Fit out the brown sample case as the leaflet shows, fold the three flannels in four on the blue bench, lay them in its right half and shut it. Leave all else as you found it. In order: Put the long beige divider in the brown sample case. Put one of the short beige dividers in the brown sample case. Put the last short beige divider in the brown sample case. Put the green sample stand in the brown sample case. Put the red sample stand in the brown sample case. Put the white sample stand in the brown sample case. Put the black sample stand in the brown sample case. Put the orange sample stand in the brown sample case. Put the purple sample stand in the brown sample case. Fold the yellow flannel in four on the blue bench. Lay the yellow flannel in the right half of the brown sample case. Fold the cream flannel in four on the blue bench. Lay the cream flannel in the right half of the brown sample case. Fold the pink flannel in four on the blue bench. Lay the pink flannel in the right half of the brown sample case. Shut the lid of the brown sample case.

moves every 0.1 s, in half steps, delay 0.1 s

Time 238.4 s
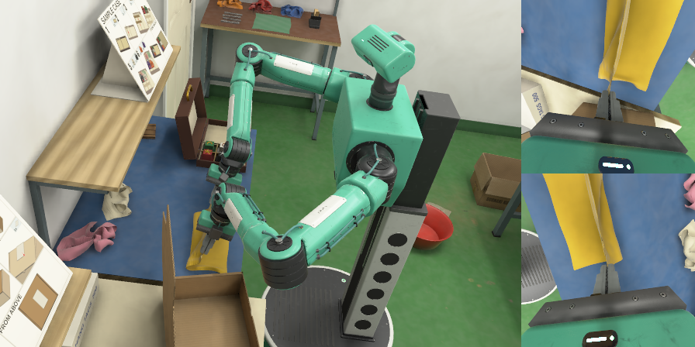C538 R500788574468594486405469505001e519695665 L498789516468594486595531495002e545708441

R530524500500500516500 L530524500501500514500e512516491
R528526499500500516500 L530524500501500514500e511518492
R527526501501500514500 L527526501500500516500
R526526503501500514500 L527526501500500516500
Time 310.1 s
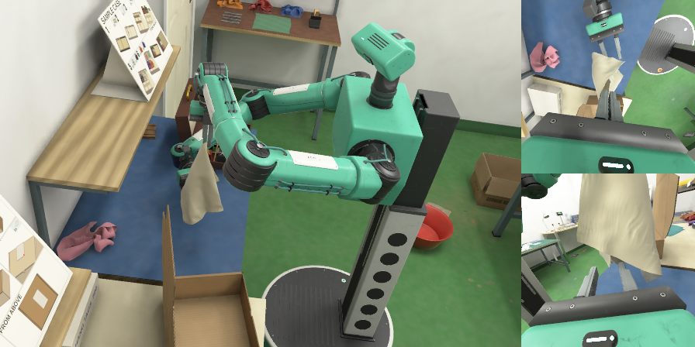C538 R495772563550507414413500450039e531744675 L490719560500599486600500504002e520672480

R517498473500496500500
R518498475
R515498481500498500500
R513498484500498500500
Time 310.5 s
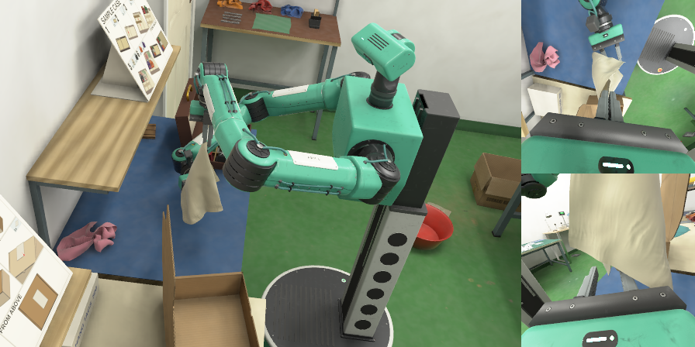C538 R498772556552507415415500448039e530745670 L490719560500599486600500504002e520672480

R509498491
hold
hold
hold
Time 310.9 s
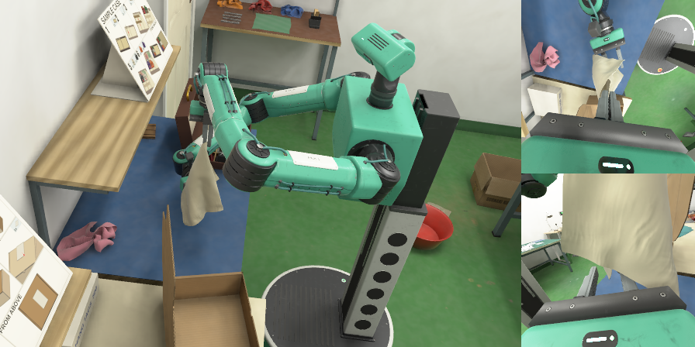C538 R499772555553507415415500447039e530745670 L490719560500599486600500504002e520672480

hold
hold
hold
hold
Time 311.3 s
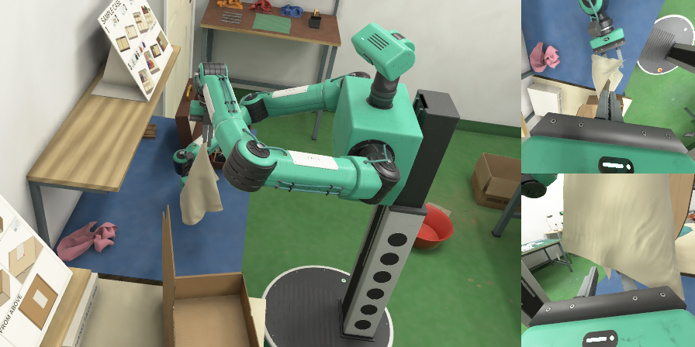C538 R499772555553507415415500447039e530745670 L490719560500599486600500504002e520672480

hold
R502498501500500500495
hold
R502498501500500500495
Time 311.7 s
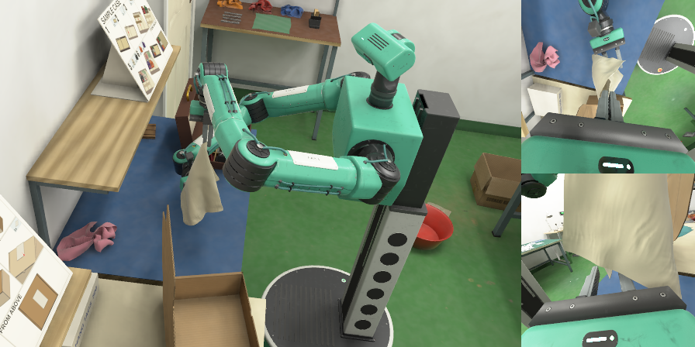C538 R499772555553507415415501447034e530745670 L490719560500599486600500504002e520672480

hold
R503496499499500502495
hold
R502498501500500500495
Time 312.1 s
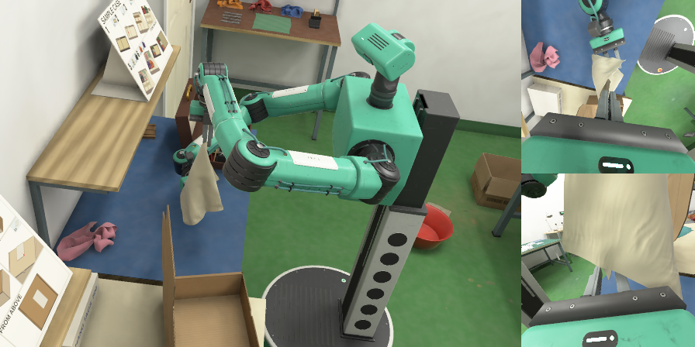C538 R499772555553507415415500447024e530745670 L490719560500599486600500504002e520672480

hold
R502498501500500500495
hold
R504498500500500500496
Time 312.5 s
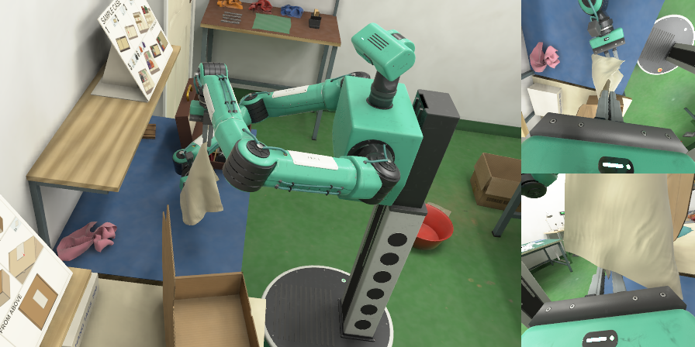C538 R499772555553507415415500447014e530745670 L490719560500599486600500504002e520672480

hold
R502500501500500500497
hold
R502498501500500500497
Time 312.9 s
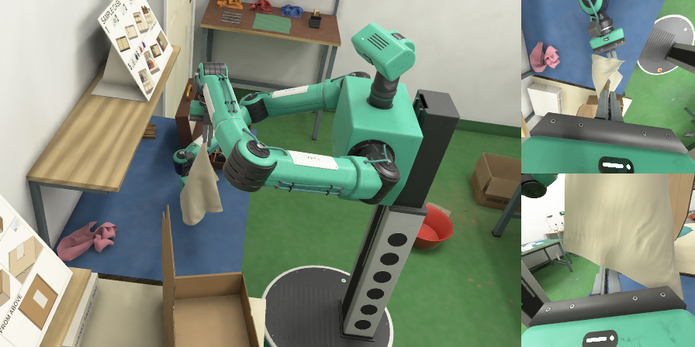C538 R499772555553507415415500447004e530745670 L490719560500599486600500504002e520672480

hold
hold
hold
hold
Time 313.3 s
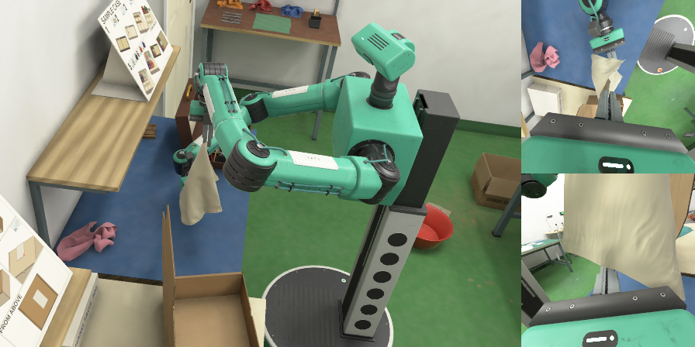C538 R499772555553507415415500447001e530745670 L490719560500599486600500504002e520672480

R502498501500500500504
hold
hold
hold
R515496506503502504500 L503500499502500501500
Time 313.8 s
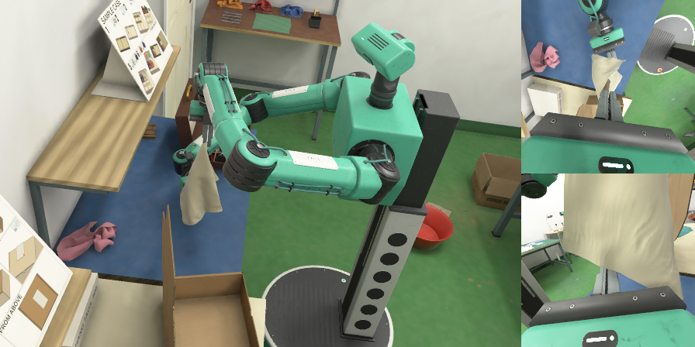C538 R499772555553507415415501447001e530745670 L490719560500599486600500504002e520672480

R530492512506502506500 L501500498504500500500
R543488521512504507500 L502500496504500500500
R552486526516506509500e510464562 L503502495507500499500
R555484529517506511500e511456565 L501504494509500500500
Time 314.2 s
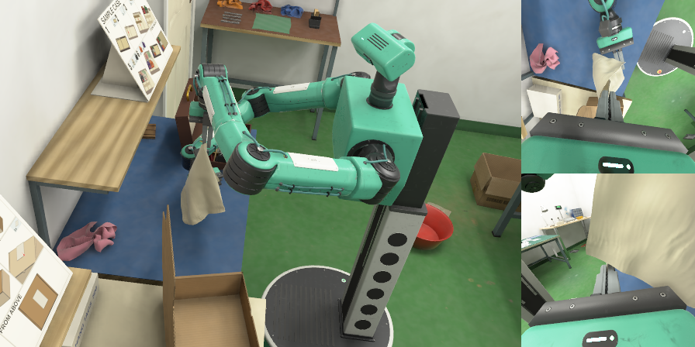C538 R507770559549516414413500450001e532740681 L490720559500599490600500504002e521674477

R551482532518506509500e508452557 L499506493509500500500
R539484532518506509500 L499506493509500500500
R527486535518506509500 L499506493509500500500
R515486535519508508500 L499506493509502500500
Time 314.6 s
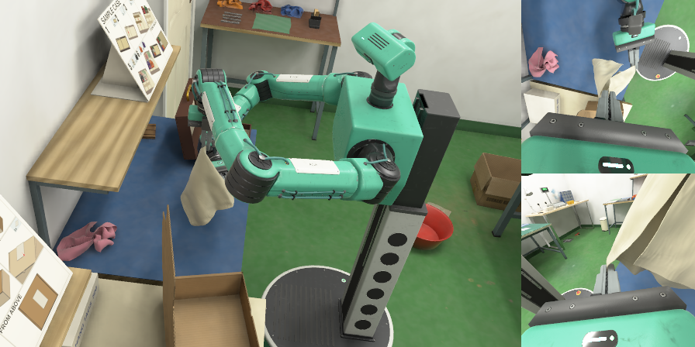C538 R515767565544529415411500454001e533732690 L490721557500600496600500504002e522676474

R505484537520510509500 L500508491511502501500
R502486539520510509500 L500508491511500501500
R500486538521510507500 L500506491509500500500
R497484539520510506500 L499506493509500500500
